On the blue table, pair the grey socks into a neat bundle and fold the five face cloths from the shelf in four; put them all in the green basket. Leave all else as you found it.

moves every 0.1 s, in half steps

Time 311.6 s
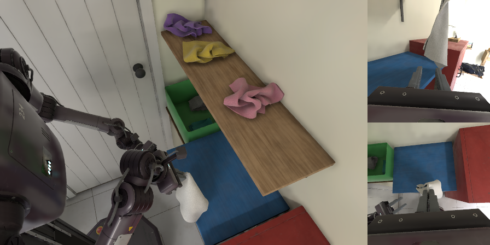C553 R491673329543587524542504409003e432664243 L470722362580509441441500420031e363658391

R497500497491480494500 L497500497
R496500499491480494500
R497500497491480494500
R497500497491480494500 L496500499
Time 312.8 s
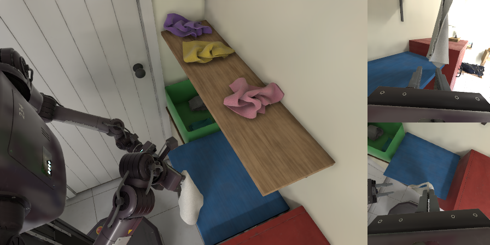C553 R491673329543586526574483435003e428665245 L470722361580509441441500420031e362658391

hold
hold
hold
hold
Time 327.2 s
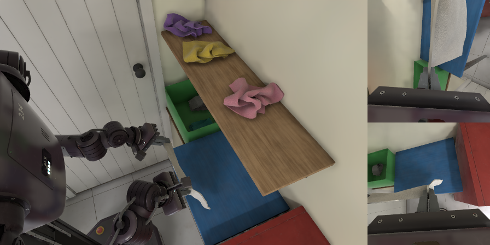C553 R494686323545582536536520409003e424659228 L477689373569567527438574475003e352659356

hold
hold
hold
hold
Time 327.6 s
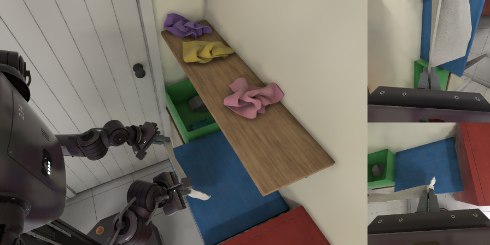C553 R494686323545582536536521409003e425659227 L477689373569567527438574475003e353659356

hold
R497500501
hold
R497498501
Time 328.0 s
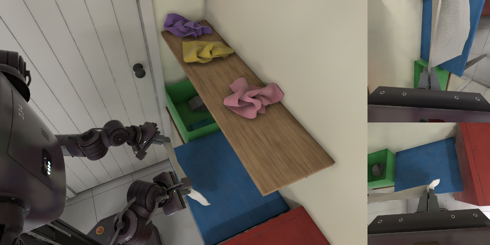C553 R494686323545582536536521409003e425659227 L477689373569567527438574475003e353659356

hold
hold
hold
R488500497499500502500 L489500496499500504500
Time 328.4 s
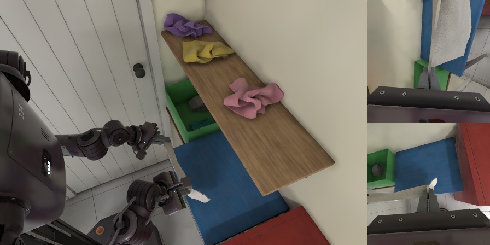C553 R494686323545582536536521409003e425659227 L477689373569567527438574475003e353659356

R479500494498498506500 L478504491498500510500
R468500487496498509500 L464508488497500514500
R461502484496498511500 L455512484493500517500
R461502484496498511500 L455512484493500517500
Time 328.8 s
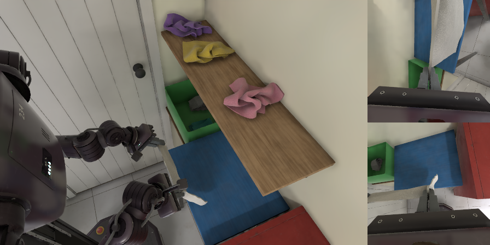C553 R488687321539585535536521409003e415660232 L471691371562574525431567473003e351658355

R467502487496498511500 L462510487494500515500
R476502490496498509500 L471508491495500513500
R483500493498500506500 L481506493496500509500e507506509
R491500496 L491502496
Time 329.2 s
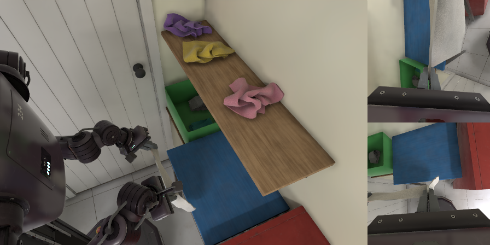C553 R483687318533589533536521409003e405660238 L464693368555580522425560470003e351658354

hold
hold
hold
hold
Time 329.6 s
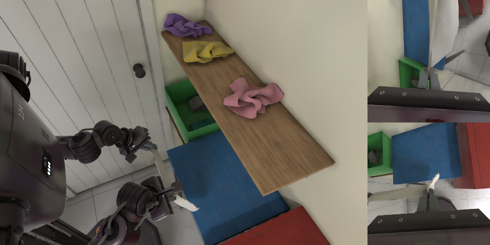C553 R482687318533589533536521409003e405660238 L464693368555581522425559470003e351658355

R498506499e496508509 L496506499e502508501
R498520499e496522509 L498520499e502522501
R498534499e498536506 L497534501e502536501
R497546501e501542496 L497546501e500542500
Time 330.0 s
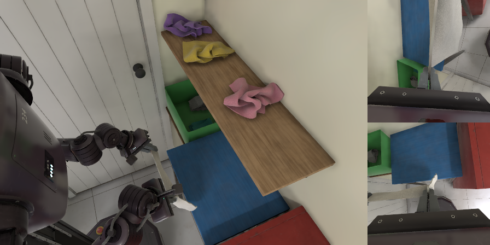C553 R482692318532589533536521409003e405665238 L464697368555581522425559470003e351663355

R497554501e506542490 L498554499e495542502
R496548499e506540491 L498550499e497540501
R498540499e501540498 L496542500e500540500
R498540499e499542504 L496542500e502542501
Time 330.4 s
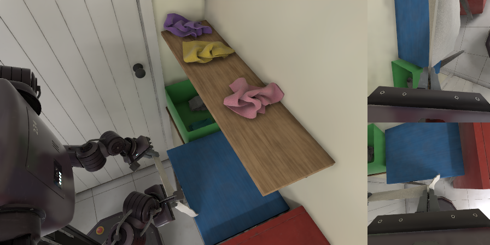C553 R482703318532589533536521409003e406674236 L464708368555581522425559470003e350672355

R496540500e499542504 L498542499e502544501
R498536499500500500500e494544509 L498536499e505544498
R498524499e488540519 L498524499e510544497
R498508499 L498508499499500502500
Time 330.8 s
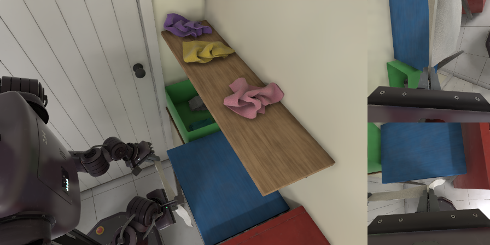C553 R482710318532589533536521409003e405683238 L464716368555581522425559470003e351681355

hold
hold
R498502499
hold
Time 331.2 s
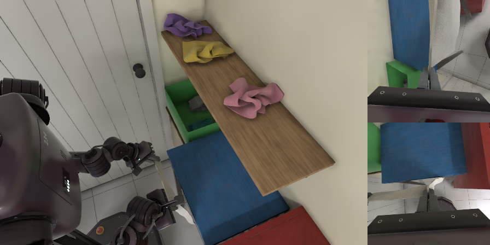C553 R482710318532589533536521409003e404684239 L464716368554581522425559470003e352682355

hold
L497500501
hold
hold
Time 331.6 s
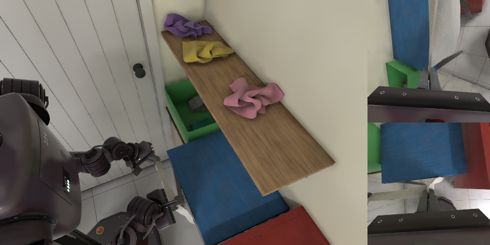C553 R482711318532589533536521409003e404684239 L464716368554581522425559470003e352682355

hold
hold
hold
hold
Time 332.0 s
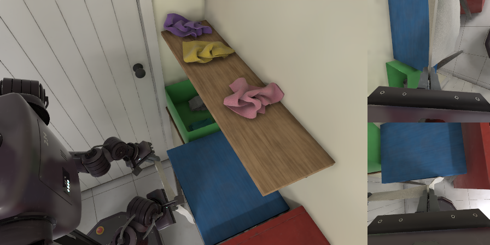C553 R482711318532589533536521409003e404684239 L464716368554581522425559470003e352682355

hold
R502510501499500502500 L502512501499500504500
R509524504498498506500 L506526502496500509500
R519534507496498509500 L512536507494500515500
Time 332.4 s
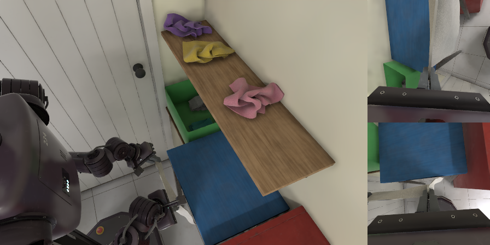C553 R483713319530590533536521409003e403684243 L465719368552583521423556470003e354683355

R524540510496498511500 L520542510493500519500
R529538514496498509500 L528540511495500513500
R535534514 L535534514498500506500
R540530514499500502500 L539530516e532504474
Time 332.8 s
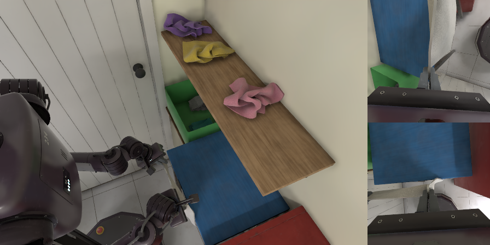C553 R490722322524592531536521409003e406687254 L471728371544588518418547468003e364686354

R543526515499500502500 L541526516e535504473
R545524518499500502500 L543524517e540506481
R546524519499500502500 L546524519e544506487
R546522519499500502500 L546522519e543504489
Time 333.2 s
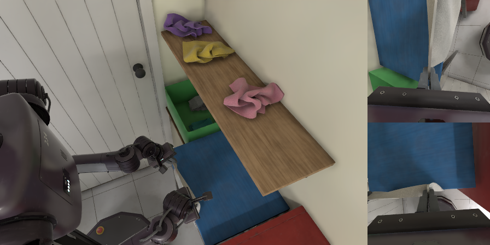C553 R500728326522593530536521409003e416689260 L481734375544588517418547468003e372687349

R545520518499500504500 L545520518501500498500
R543520517499500504500 L545520518e539506505
R545520518499500504500 L545518518501500498500e538506517
R546520519 L545518518501500496500e539504516
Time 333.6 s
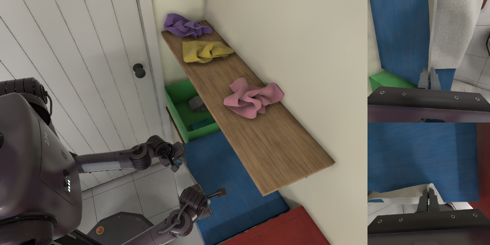C553 R511733330519594529536520409003e426689266 L492739379544588518418548468003e381688350

R546518519499500502500 L546518519e538502517
R545516518499498504500 L546516519e540502523
R546514519500498504500 L546514520501500498500e544500520
R546512519499500504500 L548512519502500494500
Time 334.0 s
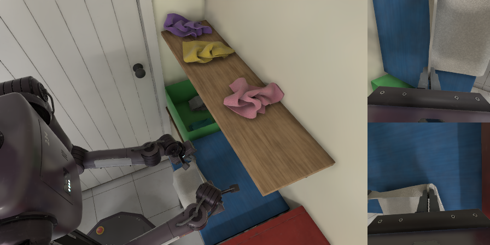C553 R522737334516595528536521409003e437687272 L502743383546587519419549468003e390689355

R546510519499500502500 L549508517503500493500
R548510519499500502500 L548508519503500493500
R546508519499500502500 L548508519503500493500e539496526
R545506518499500502500 L545506518502500494500
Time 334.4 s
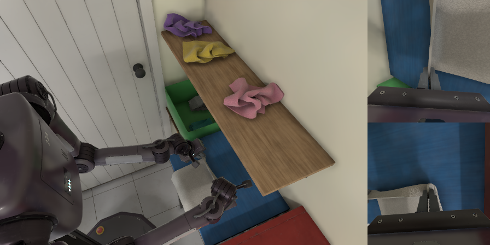C553 R532740338513595527536521409003e449684276 L514746387550584520422554469003e399688358

R539506516499500502500 L538504517502500494500
R530502512 L530500512500502494500
R517500505500500500500 L519500507
R506498500 L507498503501500498500
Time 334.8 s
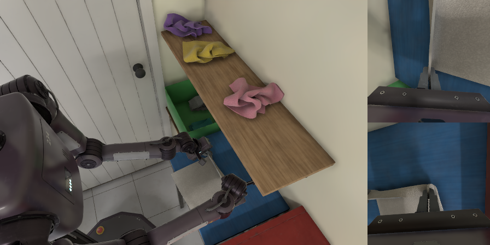C553 R540741341512596526536520409003e457679279 L521747391553582521423557470003e405687360

hold
hold
L498498499501500498500
hold
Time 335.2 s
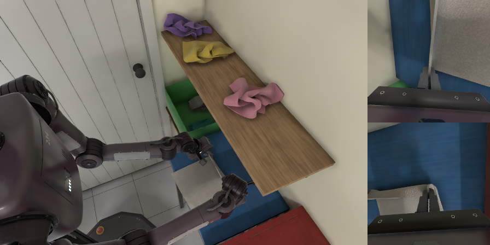C553 R540741341512596526536520409003e458679279 L522746391554582521424558470003e405687360

hold
hold
Re517492496
R499498502e529488488
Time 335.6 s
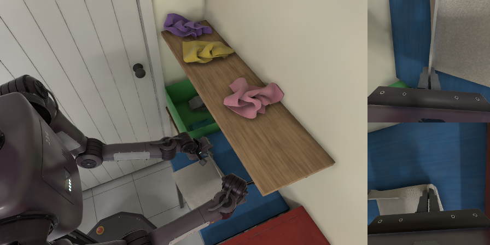C553 R540741341513596526536520409003e458679278 L521746391554582521424558470003e405686360

R500498500e535484484
Re535484484
Re536482484
R496498499e539480483
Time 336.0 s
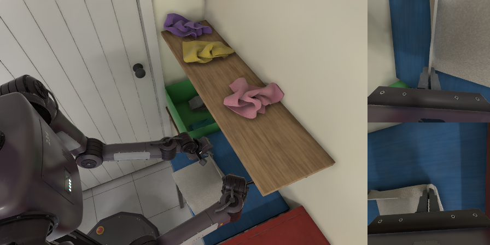C553 R540741341513596526536520409003e465676274 L522746391554582521424558470003e405686360

Re538476485
Re538474487
Re538474487
Re539472490
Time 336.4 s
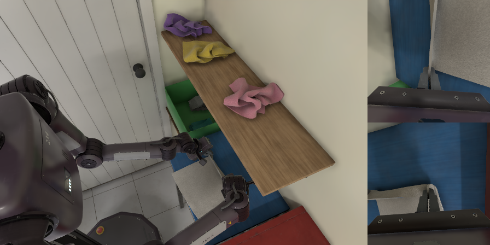C553 R540741341513596526536520409003e472672270 L522747391554582521424558470003e405686360

Re536470491
Re535468493
Re535468494
Re532466496
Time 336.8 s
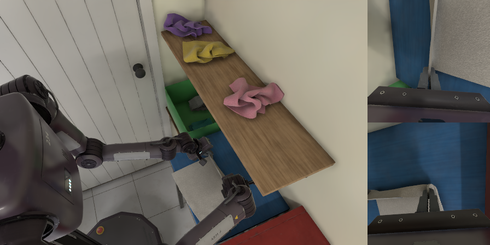C553 R540741341513596526536520409003e479666267 L522747391554582521424558470003e405686360

R496490499502500501500 L494490500
R497480497504500501500 L490478498
R491468494506500502500e508494486 L481464494
R490458494508502501500 L472452489
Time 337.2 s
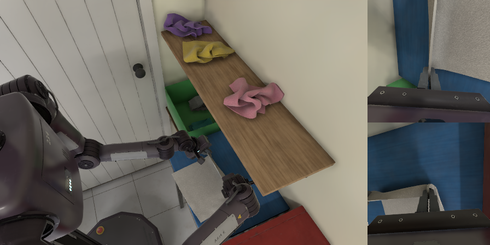C553 R540736341512595529536524410003e482664263 L519741390554582521424558470003e402687360

R483454489510500502500 L463450485500498500500
R474456483510496502500 L457454483501494496500
R465460480510494502500 L453460483502494494500
R458466475512494503500 L447466481502494494500e454504497
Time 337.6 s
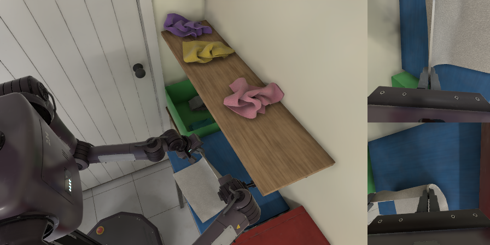C553 R533727337510592537538531413003e480666254 L510731386555580524427560468003e392689360

R453478472512494503500 L445480480502494494500e451502493
R454494471509496504500 L444496478503494493500e448502494
R454510471509496504500 L444512480505494493500e445500493
R454520471509496504500 L445522482505494493500
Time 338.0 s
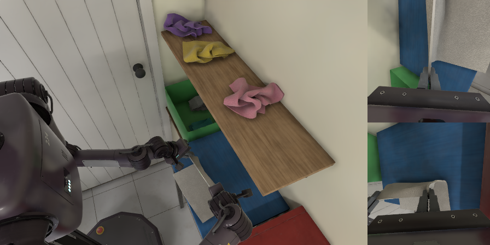C553 R523727331505589545540540417003e474669243 L498731380558577527431564467003e380689358

R454526471510496502500 L446528485503496493500
R457528472510496502500 L448532485504496491500
R459534473508498501500 L452534485506498491500
R464540472506500500500 L457538489506498491500
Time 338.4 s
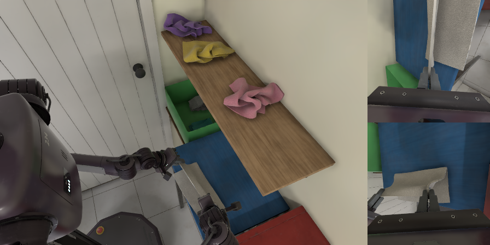C553 R513734326502585552541547422003e465673234 L488738376562572530435569468003e367687356

R468544477506500500500 L462540493506498491500
R474544479504500500500 L467538496506498491500
R480540481502500501500 L473534498505500493500
R486530486502500501500 L480526503502500494500
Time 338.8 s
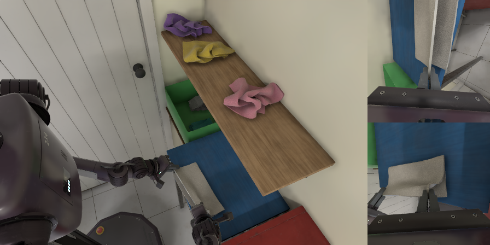C553 R507742323500583556541551424003e459674229 L482745373566568532439573470003e361686356

R496518490 L487516506501498496500
R501510492
hold
hold
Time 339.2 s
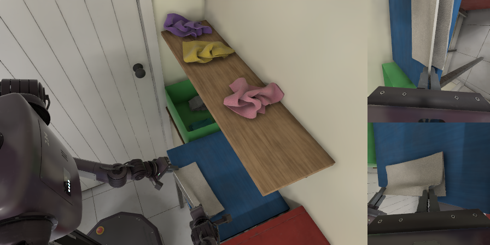C553 R506744323500583556541552425003e458675228 L481747373567567533440574470003e360685356

L497498501500500500500
hold
hold
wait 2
R503502497499502497519 L496502509502498501519
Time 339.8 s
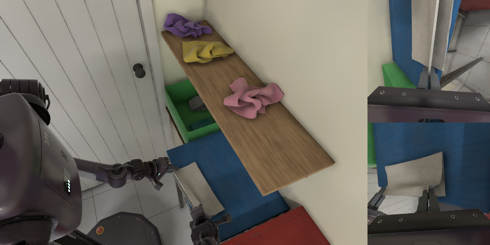C553 R506744323500583556541551425003e458675228 L481746372567567532440574470003e360685356

L495504513
R501504496 L496504511
hold
R497504501498500499500 L499502502501500498500
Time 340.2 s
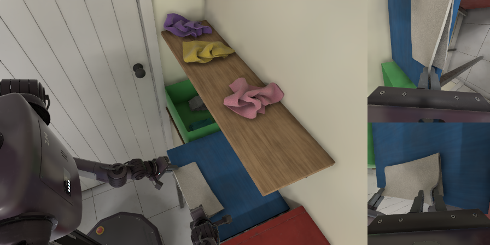C553 R507745322501583556541551424022e457675228 L481747373566567533440574470003e360685356

hold
R499500504
hold
hold
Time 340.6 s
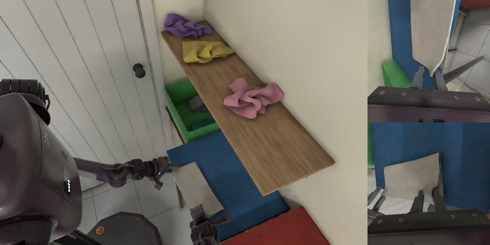C553 R507745323501583555541550424022e457675229 L481748374566567533440574470022e360685356

hold
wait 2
R497490490 L490490498
R497482480 L481480494
R497472475502498501500 L471470493
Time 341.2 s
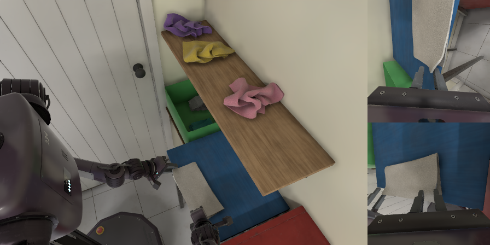C553 R507743320501583556541550424022e457674227 L479745373566567533440574470022e358685356

R498466478501498503500 L465464495498502499500
R504464484491500501500 L465462501500504494500
R506466496480500496500 L468464509504506489500
R514466503475500492500 L470466516507506488500
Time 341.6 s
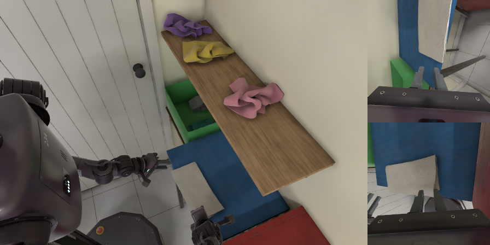C553 R508735317502588548542543420022e460672225 L471737373571563532443578473022e348681359

R522466504475500492500 L470466520507506488500
R524468505478500496500 L471470523505506487500
R526472506480500496500e548482536 L473476524505506487500
R521478506484500496500e543478528 L479482520504506491500
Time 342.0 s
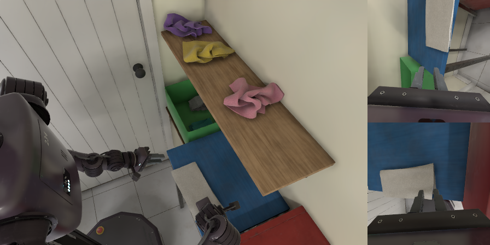C553 R514729318506594534544528414022e469669232 L466731378578555531449584479022e339675366

R516486502489500496500e531482519 L488486514502504494500
R506492500494500498500e517490511 L493492508
hold
R498498499
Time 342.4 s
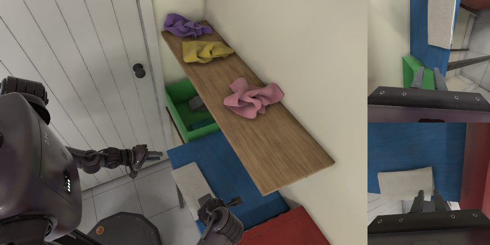C553 R516728319507595530544524413022e473667235 L465729380579553531450585480022e337673369

hold
R497500501500500500516
R497510507496500500500e513494512
R496522516491500501500e523490524
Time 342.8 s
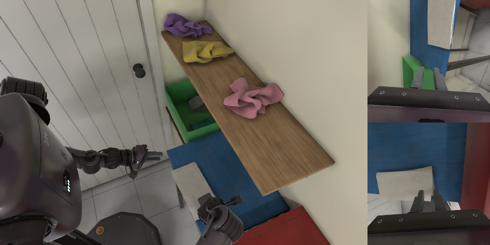C553 R516729320507596528544522413022e474666235 L465729380579553531450585480022e337673369

R496534520485500500500e522496541
R496544522481498499500
R494548519481498499500
R493550512483500500500
